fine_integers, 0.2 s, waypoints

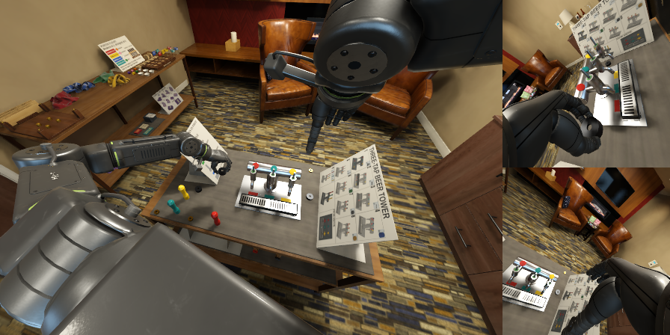R 408 56 569, 0 0 -100, 100 0 0, 81, tips 13 -10 103, 18 89 104, 3 90 105, -11 90 102, -24 88 86. L 447 367 220, -1 1 -100, -81 58 1, 28, tips 13 -18 104, 20 -59 106, 5 -59 105, -8 -33 49, -18 -33 44. Base. Camera 120 41 773, 56 32 -77, 49 -87 0
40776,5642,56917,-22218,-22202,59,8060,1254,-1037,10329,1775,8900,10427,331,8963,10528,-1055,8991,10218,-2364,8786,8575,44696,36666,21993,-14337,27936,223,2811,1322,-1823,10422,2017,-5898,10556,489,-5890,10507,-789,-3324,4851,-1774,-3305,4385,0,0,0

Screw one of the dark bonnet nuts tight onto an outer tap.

40763,5639,56924,-22214,-22203,27,8060,1252,-1034,10330,1776,8898,10428,330,8961,10529,-1056,8989,10218,-2365,8784,8576,50133,27824,28261,-16019,27029,74,1401,1413,-3168,10118,1911,-5151,10333,491,-5310,10332,-840,-3375,4805,-1748,-3302,4373,-5,13,2
